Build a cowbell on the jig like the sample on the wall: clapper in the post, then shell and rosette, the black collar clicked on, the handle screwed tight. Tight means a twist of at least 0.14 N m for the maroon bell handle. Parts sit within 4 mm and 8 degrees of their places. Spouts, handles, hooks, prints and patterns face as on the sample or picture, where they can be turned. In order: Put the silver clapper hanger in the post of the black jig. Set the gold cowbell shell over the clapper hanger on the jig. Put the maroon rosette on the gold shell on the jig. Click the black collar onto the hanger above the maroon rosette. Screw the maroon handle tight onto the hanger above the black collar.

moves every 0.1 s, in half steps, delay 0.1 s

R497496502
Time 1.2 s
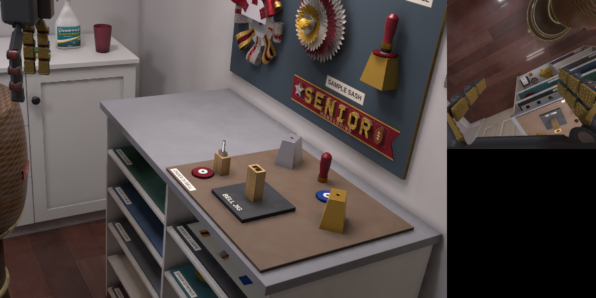C525 R421593492500600500493500600132e357480562

B503499500
B509497500
R501498502 B518494500
B526491499
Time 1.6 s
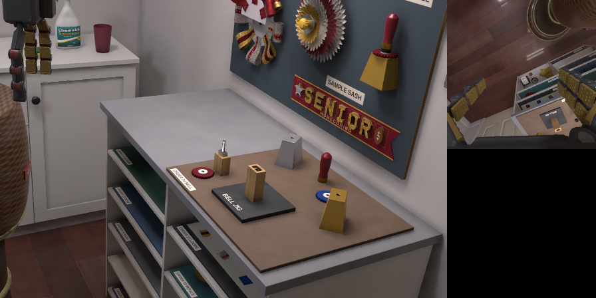C525 R424592491500600500493500600132e361480561

B533488499
B538487499
B540486500
B541486500
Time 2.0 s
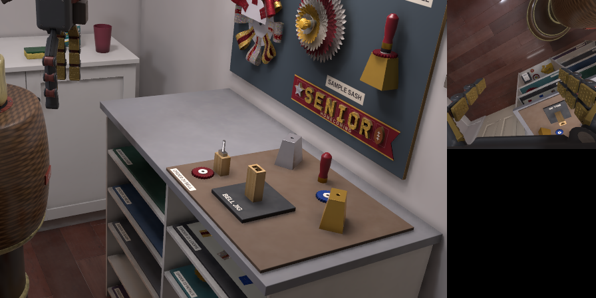C525 R441593486500600500493500600132e377480556

B539487499
B535488499
B529490500
B521493500
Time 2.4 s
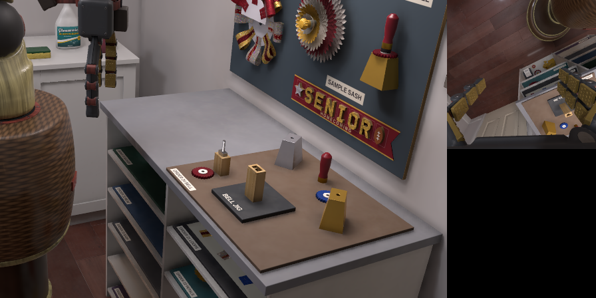C525 R456593482500600500493500600132e392480553

B512496500
hold
hold
hold
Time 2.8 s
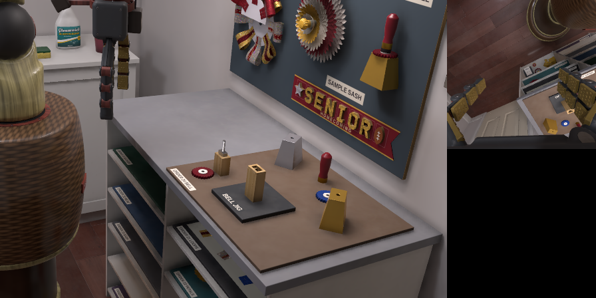C525 R459592481500600500493500600132e395479552

hold
hold
R511494514501494494500
R519488531503488489500
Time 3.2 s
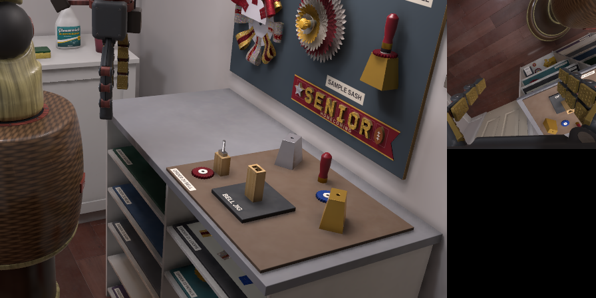C525 R460593482501600501491499600132e395480552

R528482549502482485500
R540482560504476481500
R546480563506472480500
R548482562506472480500
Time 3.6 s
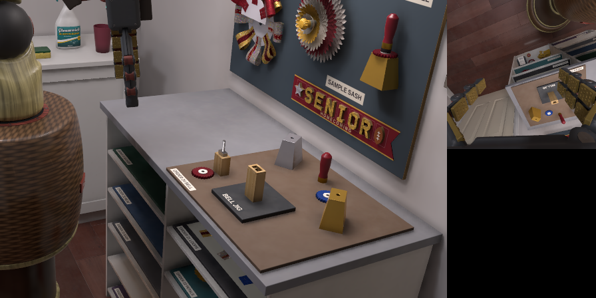C525 R468589494513599504475499597132e391479557

R549482564507472477500
R547480565507472477500
R545480564507472477500
R545480564507474477500
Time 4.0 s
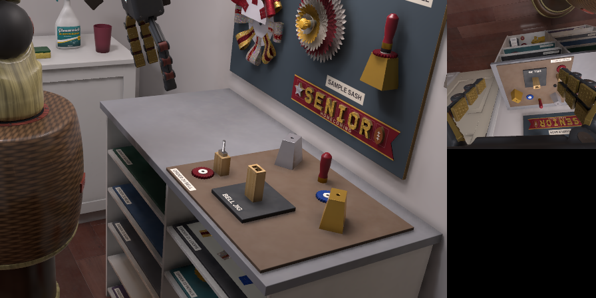C525 R479586507527595512455501589132e388479561

R543482561506474480500
R541484555507476481500
R531486542507482484500
R520490528504488488500
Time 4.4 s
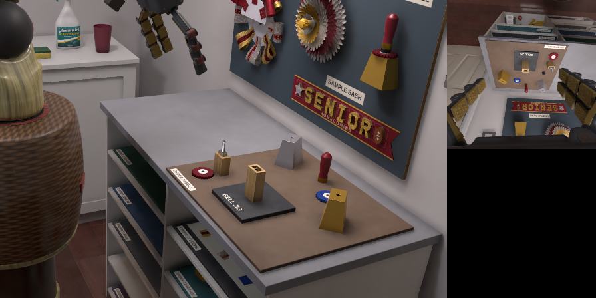C525 R488583519536591521441505581132e387479562

R508492514
R499494503501498497500
R497496499
hold
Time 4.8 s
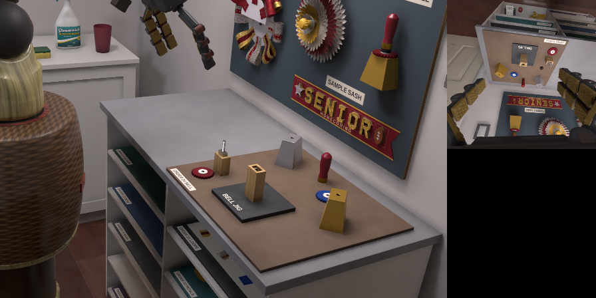C525 R489582520538590523439506579132e386479562

hold
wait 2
R496496500
hold
hold
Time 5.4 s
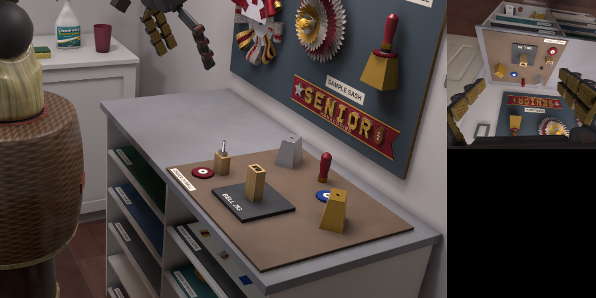C525 R489582520538590523439506579132e386479562

R498496501
hold
R501500509498496501460
R505508523497488502460
R513520539494480501460
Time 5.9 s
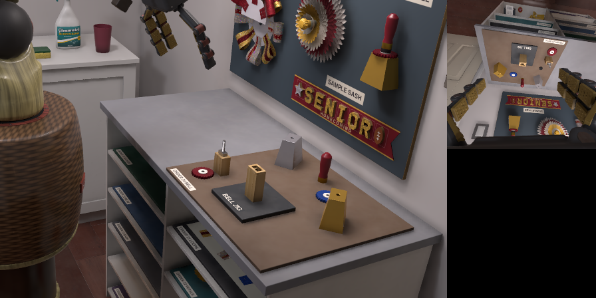C525 R490583523537590523436506577132e387479562

R518532555489472502500
R520542563489468502460
R520546563490466504460
R518548559490466504460
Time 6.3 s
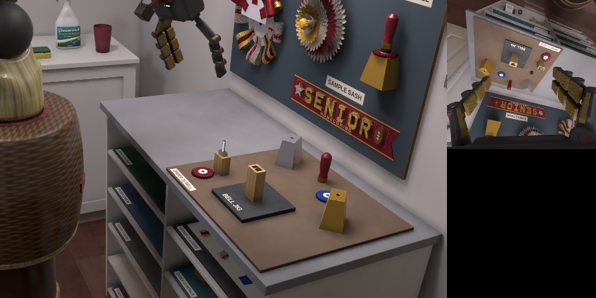C525 R495592535529593523420510559107e392480560

R517550558488466503460
R516552556489466502460
R517554553490466504460
R516556552490468504460
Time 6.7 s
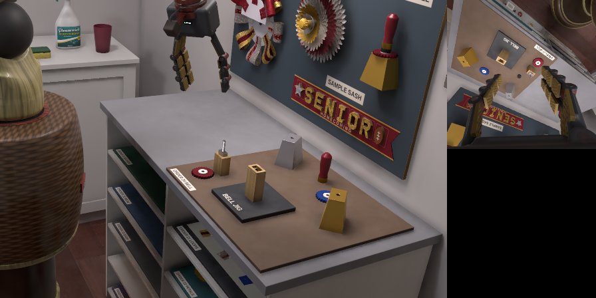C525 R499604547520596521407511536070e402482558

R516556552489468502460
R516556552489466502468
R515556550489466502500
R516558549490466504500
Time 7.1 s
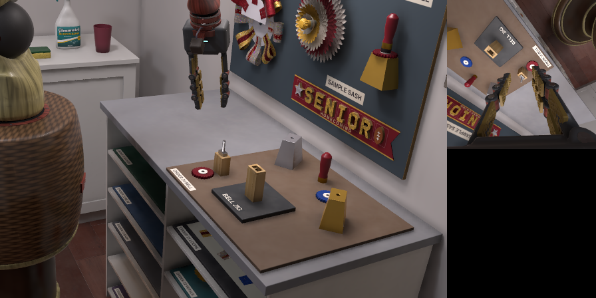C525 R504617558512598517401511510034e414485559

R516558549490466504500
R517558550488466503500
R517556550489468502500
R516554552489468502500
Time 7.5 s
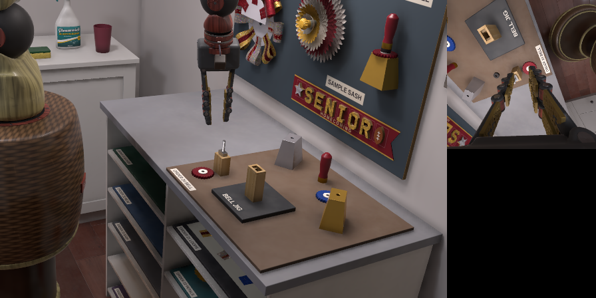C525 R508631570505599510401507484029e427490563

R517554550489466502500
R517552550489466502500
R516548549490468504500
R515538543492474503500
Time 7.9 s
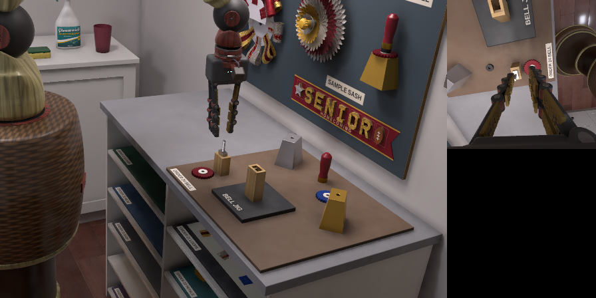C525 R512643581501600502408501460029e440498570

R511524529496482500500
R505510516497490499500
R499502506
hold
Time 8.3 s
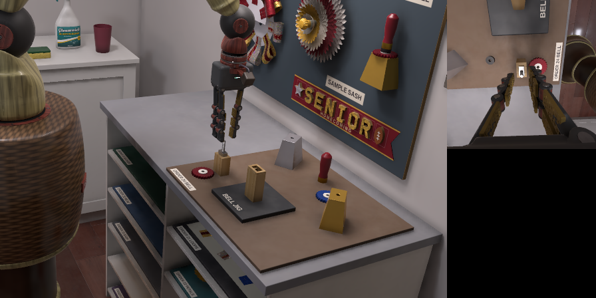C525 R514647586500600499412499452029e444501574

R498496497502500499500
hold
hold
R498514501500504500500
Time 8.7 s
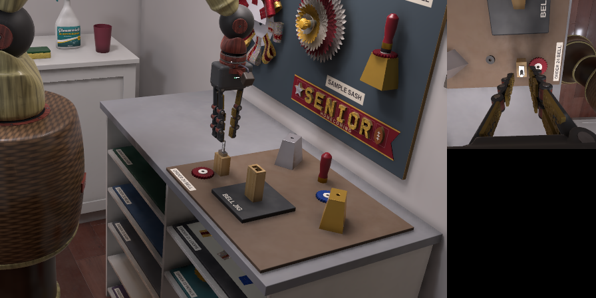C525 R514647586500600500413500452029e443500574

R497532502500506500500
R497544502
R497544499
R496534498
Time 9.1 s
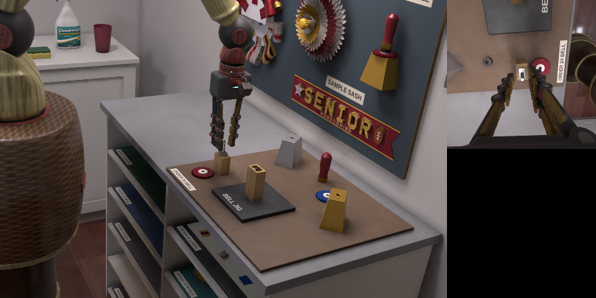C525 R514656587500600500411499454029e449505575

R496520498
R496506498
hold
R499498498
